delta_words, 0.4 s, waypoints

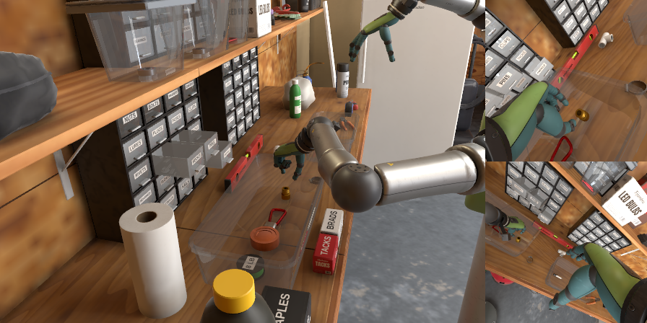R 392 229 1217, 0 100 0, -93 0 37, 96, tips 15 -12 123, 21 106 124, 4 106 125, -13 107 122, -28 104 102. L 115 551 1085, -8 99 9, 68 12 -73, 20, tips 15 -22 124, 16 -70 125, 6 -44 73, -10 -40 65, -21 -39 59. Camera 653, -3 42 91, 100 6 0

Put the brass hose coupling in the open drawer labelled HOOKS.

R right 0 L down 13 away 5 tipaway 1 cw 1 open 9t500505501i499494500m500500501r500500501l500500501
